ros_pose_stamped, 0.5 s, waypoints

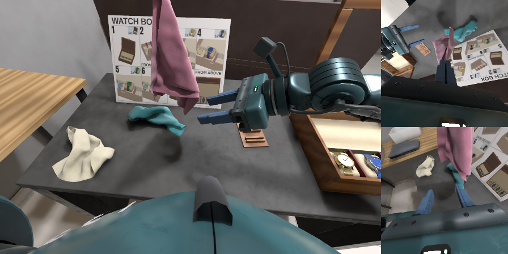R 375 -6 185, 24 83 -51, 96 -28 0, 54. L 450 106 383, 12 -16 -98, 66 75 -5, 2. Base. Head 6 49. Camera 107 8 429, 66 7 -75, 10 -100 0
right_pose: {position: {x: 0.3751, y: -0.0065, z: 0.1852}, orientation: {x: -0.693, y: -0.524, z: -0.396, w: 0.296}}
right_gripper: {position: 0.0539}
left_pose: {position: {x: 0.4496, y: 0.1059, z: 0.3828}, orientation: {x: 0.347, y: 0.932, z: -0.056, w: 0.084}}
left_gripper: {position: 0.0017}
base: {forward: 0.0000, left: 0.0000, turn_left: 0.000}
head: {pan: 0.100, tilt: 0.851}

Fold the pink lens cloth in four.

right_pose: {position: {x: 0.3890, y: 0.0213, z: 0.1924}, orientation: {x: -0.738, y: -0.462, z: -0.420, w: 0.258}}
right_gripper: {position: 0.0509}
left_pose: {position: {x: 0.4672, y: 0.0983, z: 0.3855}, orientation: {x: 0.342, y: 0.934, z: -0.041, w: 0.098}}
left_gripper: {position: 0.0000}
base: {forward: 0.0000, left: -0.0001, turn_left: 0.000}
head: {pan: 0.101, tilt: 0.851}
